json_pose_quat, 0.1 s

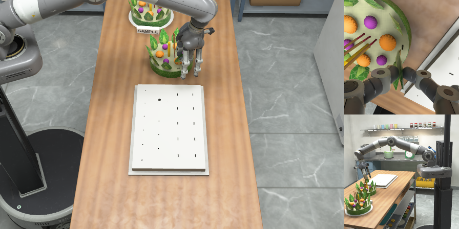R 705 -170 135, -20 22 -96, -2 -98 -22, 3, tips 0 -16 175, 30 95 176, 0 10 177, -30 94 177. Base. Camera 183 -1234 1293, 25 55 -80, 92 -40 1
{"arm": {"position": [0.705, -0.170, 0.135], "rotation": [0.109, -0.989, -0.002, 0.100], "gripper": 0.003, "thumb": [0.000, -0.016, 0.175], "index": [0.030, 0.095, 0.176], "middle": [0.000, 0.010, 0.177], "ring": [-0.030, 0.094, 0.177]}, "base": [0.000, 0.000, 0.000]}

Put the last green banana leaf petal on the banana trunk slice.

{"arm": {"position": [0.705, -0.170, 0.134], "rotation": [0.109, -0.989, -0.004, 0.098], "gripper": 0.000, "thumb": [0.000, -0.009, 0.173], "middle": [0.000, 0.000, 0.173], "ring": [-0.030, 0.094, 0.176]}}
